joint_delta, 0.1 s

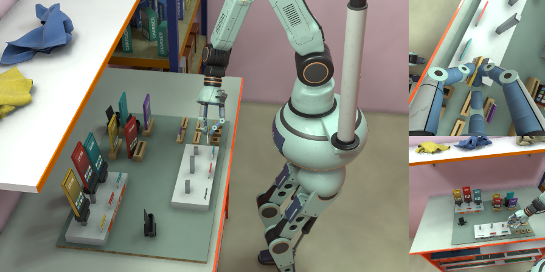R joints 10 17 139 74 40 -64, 349 91 111, 18 58 -80, 97 -24 4, 0, tips 0 -11 145, 5 3 145, -5 2 145. Torso joints 306. Base. Camera 514 1472 1231, -9 -77 -63, -99 11 0

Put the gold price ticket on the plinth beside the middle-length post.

R404481518593462507537t500527481i467480466m533482467
